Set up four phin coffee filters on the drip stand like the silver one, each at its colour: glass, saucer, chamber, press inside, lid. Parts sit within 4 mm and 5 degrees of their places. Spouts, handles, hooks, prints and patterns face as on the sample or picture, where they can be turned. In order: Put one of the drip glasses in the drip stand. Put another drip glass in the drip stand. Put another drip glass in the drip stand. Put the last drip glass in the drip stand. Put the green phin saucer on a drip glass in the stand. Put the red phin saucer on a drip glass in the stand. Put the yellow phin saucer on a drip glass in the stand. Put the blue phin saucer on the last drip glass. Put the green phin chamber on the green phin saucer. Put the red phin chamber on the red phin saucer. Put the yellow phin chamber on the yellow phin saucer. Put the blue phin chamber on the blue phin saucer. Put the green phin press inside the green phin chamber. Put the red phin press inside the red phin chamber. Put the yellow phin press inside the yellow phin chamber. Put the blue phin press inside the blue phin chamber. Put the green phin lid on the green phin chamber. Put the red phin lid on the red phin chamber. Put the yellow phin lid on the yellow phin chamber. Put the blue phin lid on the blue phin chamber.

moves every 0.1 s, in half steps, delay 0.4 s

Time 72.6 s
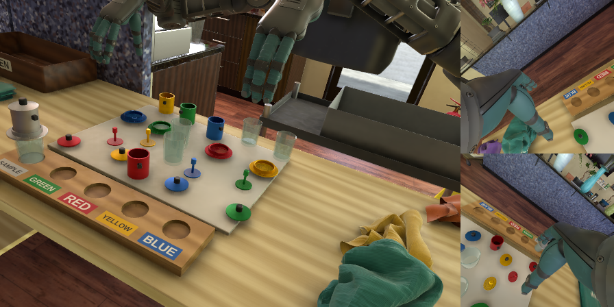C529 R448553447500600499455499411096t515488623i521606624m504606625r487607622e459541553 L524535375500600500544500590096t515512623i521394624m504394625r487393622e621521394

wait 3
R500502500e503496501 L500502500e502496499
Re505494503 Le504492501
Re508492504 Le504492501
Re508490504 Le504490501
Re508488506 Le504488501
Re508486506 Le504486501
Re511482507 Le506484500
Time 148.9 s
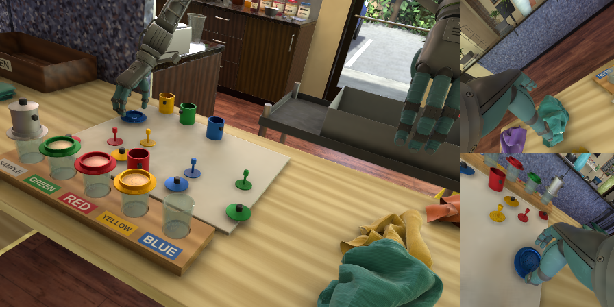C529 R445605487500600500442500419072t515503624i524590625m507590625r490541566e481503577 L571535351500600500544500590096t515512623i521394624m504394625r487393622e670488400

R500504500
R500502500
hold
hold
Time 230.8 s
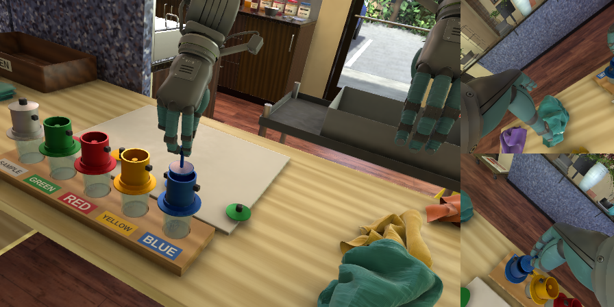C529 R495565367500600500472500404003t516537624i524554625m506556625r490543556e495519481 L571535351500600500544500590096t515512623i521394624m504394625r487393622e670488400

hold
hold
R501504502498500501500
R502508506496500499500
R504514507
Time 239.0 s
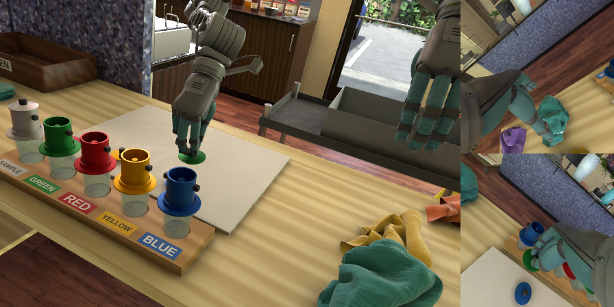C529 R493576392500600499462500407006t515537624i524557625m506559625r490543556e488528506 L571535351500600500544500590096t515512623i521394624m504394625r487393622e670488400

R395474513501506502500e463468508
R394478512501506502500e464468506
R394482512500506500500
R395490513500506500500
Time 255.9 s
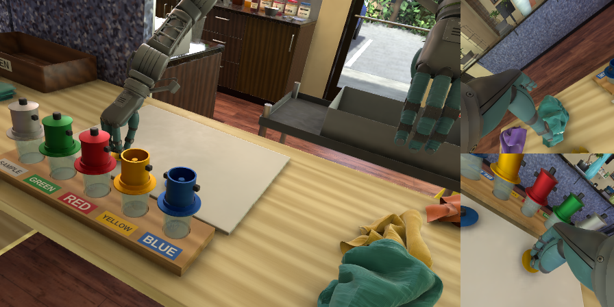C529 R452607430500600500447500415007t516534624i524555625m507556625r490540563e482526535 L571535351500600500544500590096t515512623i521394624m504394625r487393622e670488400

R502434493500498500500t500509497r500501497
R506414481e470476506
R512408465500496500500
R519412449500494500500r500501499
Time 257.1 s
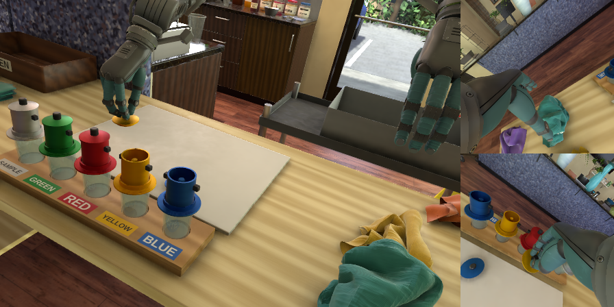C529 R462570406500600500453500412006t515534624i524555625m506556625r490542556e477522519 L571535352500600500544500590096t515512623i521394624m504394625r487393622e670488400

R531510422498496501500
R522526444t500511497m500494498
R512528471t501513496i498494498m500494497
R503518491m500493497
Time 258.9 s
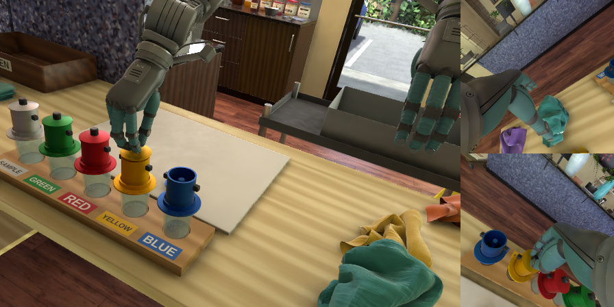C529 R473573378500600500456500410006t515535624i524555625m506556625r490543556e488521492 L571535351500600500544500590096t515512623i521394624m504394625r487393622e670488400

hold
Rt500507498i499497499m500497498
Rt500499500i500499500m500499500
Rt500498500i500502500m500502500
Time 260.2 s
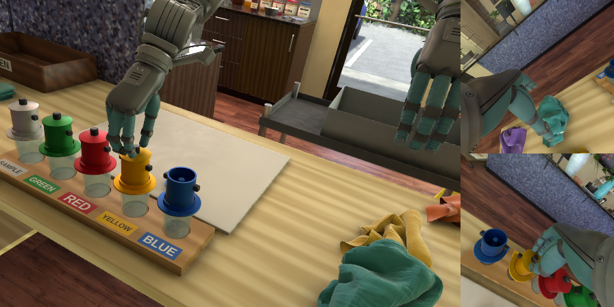C529 R473574378500600500457500410026t515526624i524567625m506568625r490540561e488521492 L571535351500600500544500590096t515512623i521394624m504394625r487393622e670488400

R544498576502496499500e481520571
R548528583500494500500
R547556579500494500500
R542572570
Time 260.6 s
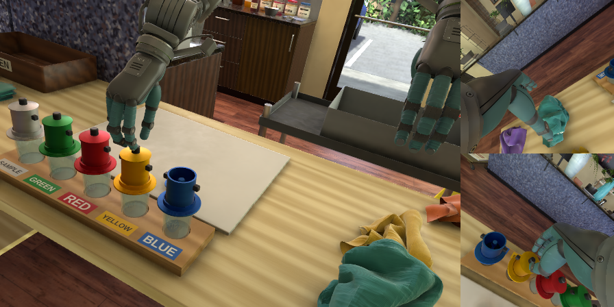C529 R475568381500600499457499410025t515527624i524567625m506567625r490540565e485522497 L571535351500600500544500590096t515512623i521394624m504394625r487393622e670488400

R533586556502496499500
R526596540502494499500
R517594526
R508584512499498498500
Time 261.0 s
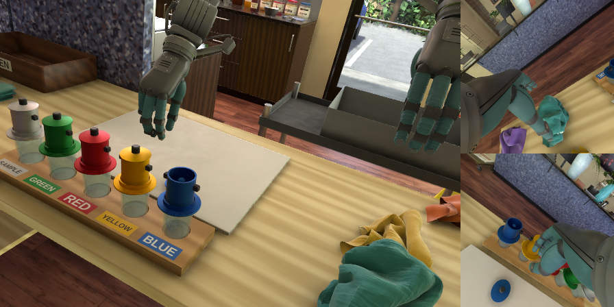C529 R485575398499600500461499408025t515527624i524567625m506567625r490540566e485528513 L571535352500600500544500590096t515512623i521394624m504394625r487393622e670488400

R501564504
R498536501
R499514498
hold
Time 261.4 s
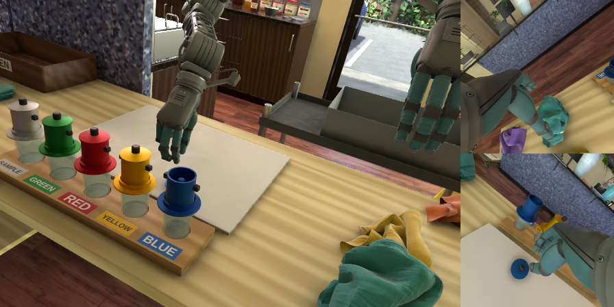C529 R490595406500600500463500407025t515527624i524567625m506567625r490540566e490532518 L571535351500600500544500590096t515512623i521394624m504394625r487393622e670488400

R500500500
R500500500
hold
hold
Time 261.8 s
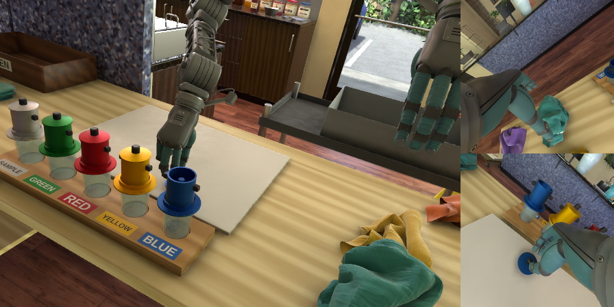C529 R490602406500600500464500407025t515527624i524567625m506567625r490540566e491532517 L571535351500600500544500590096t515512623i521394624m504394625r487393622e670488400

R503504503
R504510505
R504518505
R501522502
R500518500
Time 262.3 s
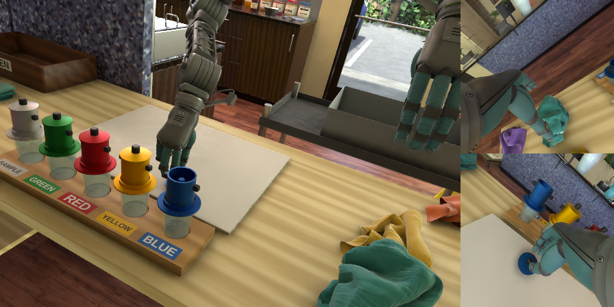C529 R490603406500600500464500407025t515527624i524567625m506567625r490540566e492533517 L571535351500600500544500590096t515512623i521394624m504394625r487393622e670488400

R501512497
hold
hold
hold
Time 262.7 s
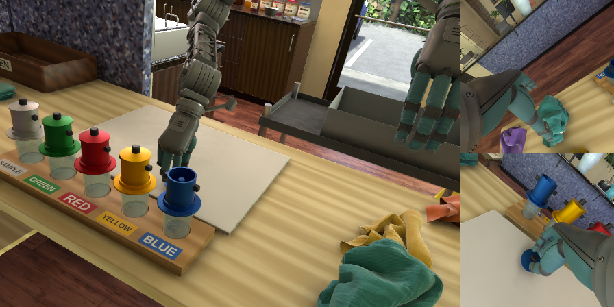C529 R490607407500600500464500407025t515527624i524567625m506567625r490540566e493533517 L571535351500600500544500590096t515512623i521394624m504394625r487393622e670488400

Rt500504500i500495500m500495500
hold
Rt500504500i500495500m500495500
Rt500503500i500495500m500495500
Rt500503500i500495500m500495500
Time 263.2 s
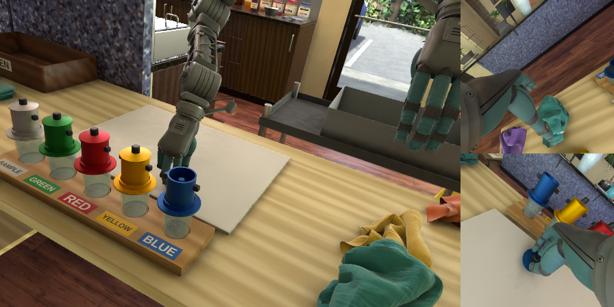C529 R490607407500600500464500407023t515528624i524566625m506566625r490540566e493533517 L571535351500600500544500590096t515512623i521394624m504394625r487393622e670488400

Rt500503500i500494500m500495500
Rt500504500i500494500m500495500
Rt499499500i500494500m500499500
Rt500503499i499498499m500498499
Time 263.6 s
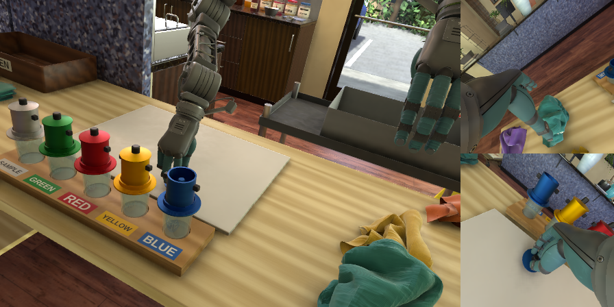C529 R490607407500600500464500407011t515532624i524559626m506559625r490540566e493533517 L571535351500600500544500590096t515512623i521394624m504394625r487393622e670488400

Rt500509497i499497498m500496498r500501499
Rt501515496i498496498m500494497r500500497
Rt501511497i499497499m500496498
Ri499496498m500495498r500500497
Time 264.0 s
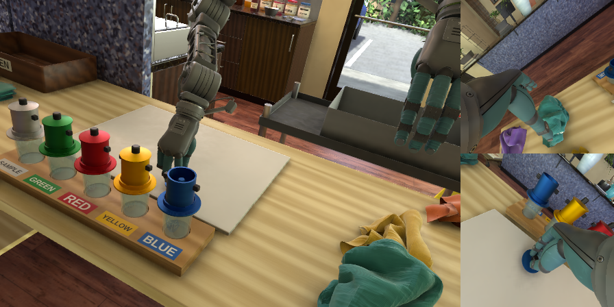C529 R490607407500600500464500407009t515532625i524554626m506557626r490540566e493533517 L571535351500600500544500590096t515512623i521394624m504394625r487393622e670488400

Rt501510497i499495498r500500497
R498496501r500500497
R500480500r500500497
R500460500t501511497i499494498m499494497r500501497e482490508
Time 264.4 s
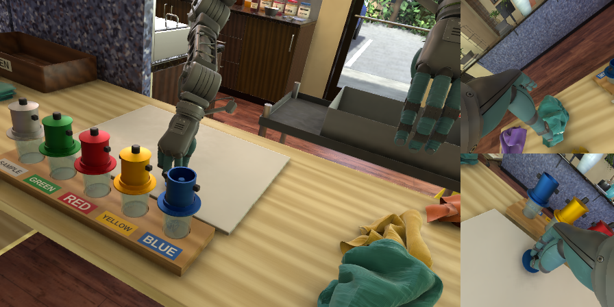C529 R490607407500600500464500407007t515534624i524555626m506557625r490540563e493533517 L571535351500600500544500590096t515512623i521394624m504394625r487393622e670488400

R501436497
R499414492500498500500r500501498
R502406474i498494498r500501498
R505408456t501512496
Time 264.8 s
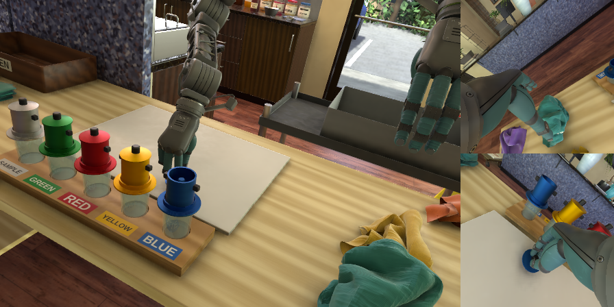C529 R491603407500600500464500407006t516534624i524555625m506557625r490540559e491532518 L571535351500600500544500590096t515512623i521394624m504394625r487393622e670488400

R508416441500498500500m500494497r500501499
R509424430t501513496r499501499
R510436421500498500500i498493497m500493497
R511446412500498500500
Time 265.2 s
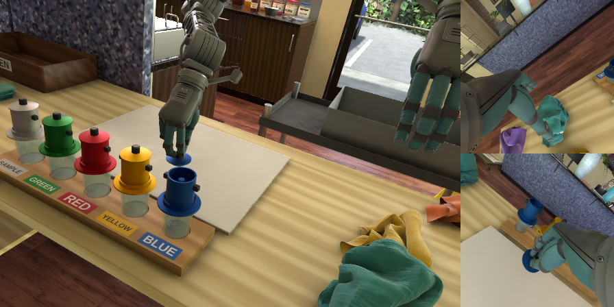C529 R491584402500600500465500406006t516535624i524555626m506557625r490542556e487530515 L571535352500600500544500590096t515512623i521394624m504394625r487393622e670488400

R512458408
R512472408500498500500
R508498422
R507520443
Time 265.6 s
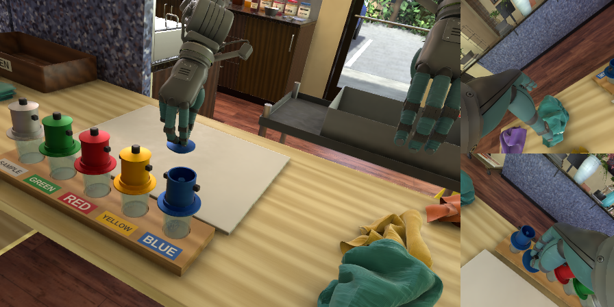C529 R493570385500600500466500406006t516535624i523555625m506556625r489543555e490526498 L571535351500600500544500590096t515512623i521394624m504394625r487393622e670488400

R503526472
R501518491
R498510501
hold
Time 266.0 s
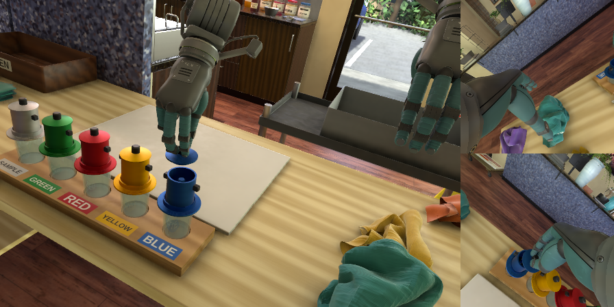C529 R495568368501600501467501406006t516535624i523555625m506556625r489543555e496520482 L571535351500600500544500590096t515512623i521394624m504394625r487393622e670488400

hold
hold
hold
R503506503
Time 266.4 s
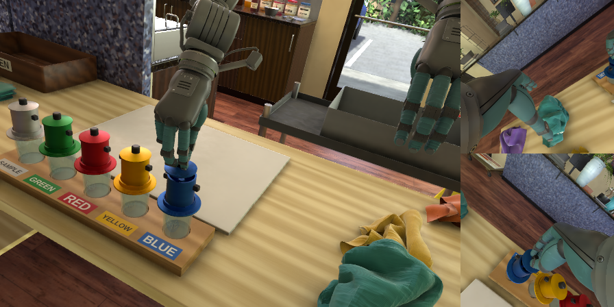C529 R495571367500600500467500406006t516535624i523555625m506556625r489543555e497520481 L571535351500600500544500590096t515512623i521394624m504394625r487393622e670488400

R506510504
R506512504
R503512501
R500510500
R500506500
hold
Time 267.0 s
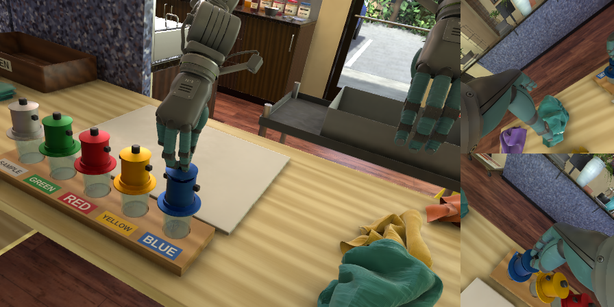C529 R496573368500600500467500406006t516535624i523555625m506556625r489543555e497521482 L571535352500600500544500590096t515512623i521394624m504394625r487393622e670488400

hold
Rt500510497i499495498m500495498
Rt500503499i500498499m500498499
Rt500499500i500501500m500501500
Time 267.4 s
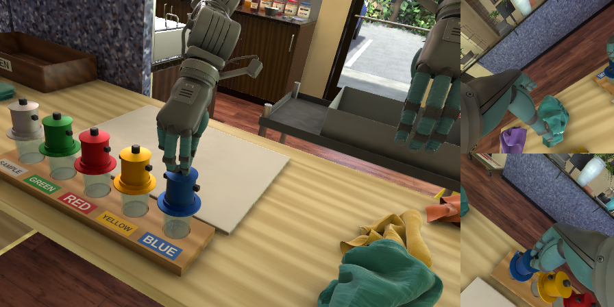C529 R496574368500600500467500406006t516535624i523555625m506556625r489543555e498521482 L571535351500600500544500590096t515512623i521394624m504394625r487393622e670488400

Rt500497500i500503500m500503500
Rt500495500i500505500m500505500
Rt500483500i500516500m500517500r500498505
Rt500488500i500518500m500516500r501499505
Ri500512500m500511500r501499505
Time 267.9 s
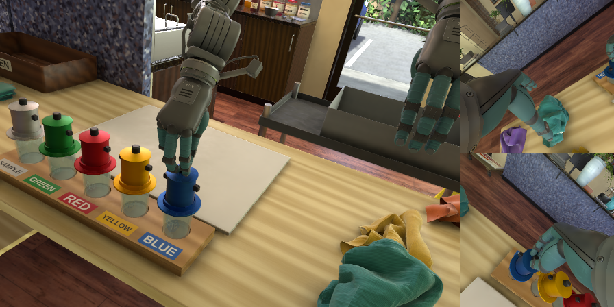C529 R496574368500600500467500406009t515533624i524556625m506558625r489543555e498521482 L571535351500600500544500590096t515512623i521394624m504394625r487393622e670488400

Rm500503500r500499506
Rr500499505
R500498500r500499504
R500482500r500500502
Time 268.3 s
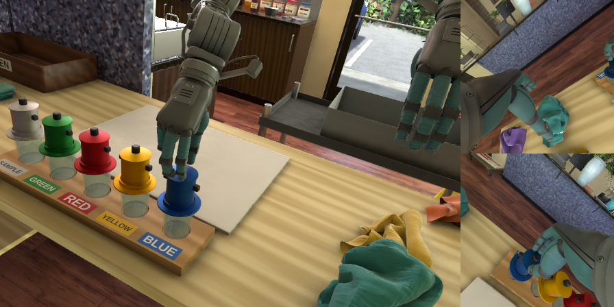C529 R496574368500600500467500406039t515520624i524574625m506574625r490541560e498521482 L571535351500600500544500590096t515512623i521394624m504394625r487393622e670488400

R501464502e484494503
R507450521
R514444544
R522456568
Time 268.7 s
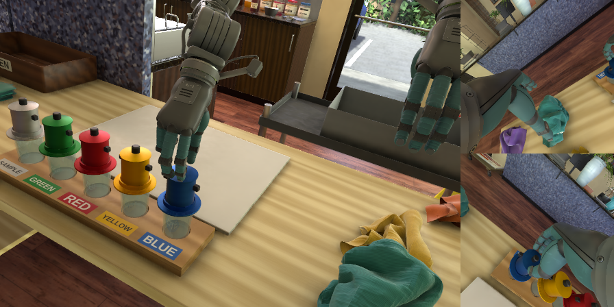C529 R496573368500600500467500406040t515519624i524574625m506574625r490540566e497521482 L571535351500600500544500590096t515512623i521394624m504394625r487393622e670488400

R529470581
R528484579
R524492566
R514496544
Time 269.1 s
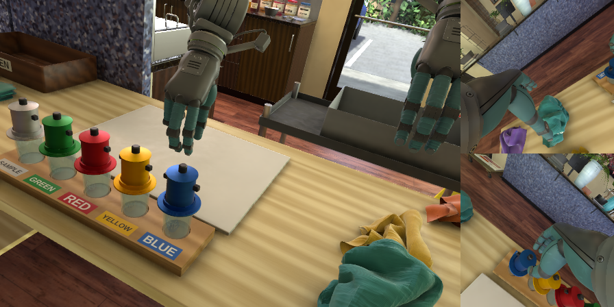C529 R499562376500600500467500406040t515519624i524574625m506574625r490540566e492523489 L571535351500600500544500590096t515512623i521394624m504394625r487393622e670488400

R507498523
hold
hold
hold
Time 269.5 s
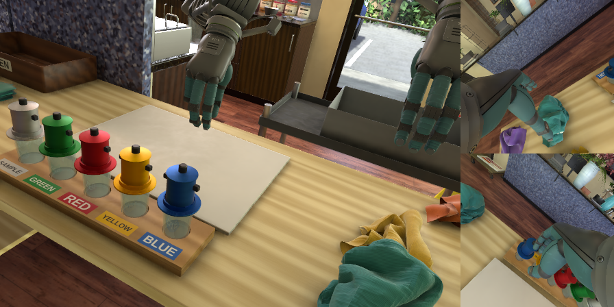C529 R504559390500600500467500406040t515519624i524574625m506574625r490540566e490527501 L571535352500600500544500590096t515512623i521394624m504394625r487393622e670488400

hold
hold
hold
hold
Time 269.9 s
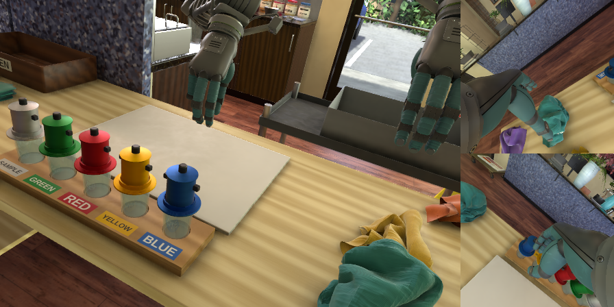C529 R504559391500600500467500406040t515519624i524574625m506574625r490540566e489527501 L571535351500600500544500590096t515512623i521394624m504394625r487393622e670488400

hold
hold
hold
hold
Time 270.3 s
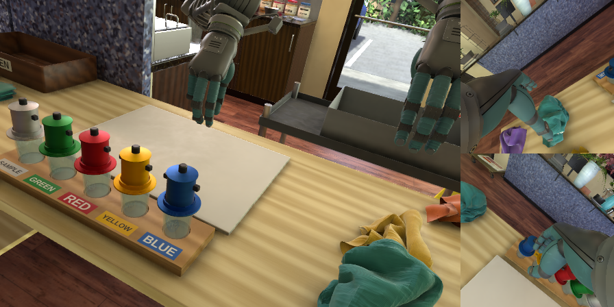C529 R504559391500600500467500406040t515519624i524574625m506574625r490540566e489527501 L571535351500600500544500590096t515512623i521394624m504394625r487393622e670488400

hold
hold
hold
hold
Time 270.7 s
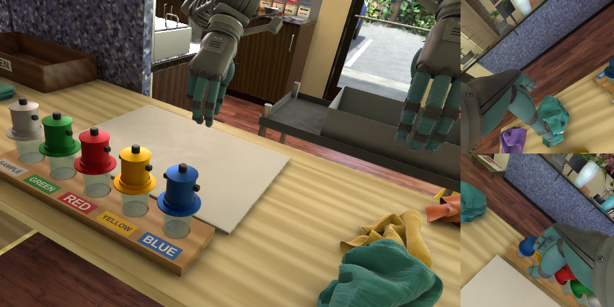C529 R504559391500600500467500406040t515519624i524574625m506574625r490540566e489527501 L571535351500600500544500590096t515512623i521394624m504394625r487393622e670488400

done
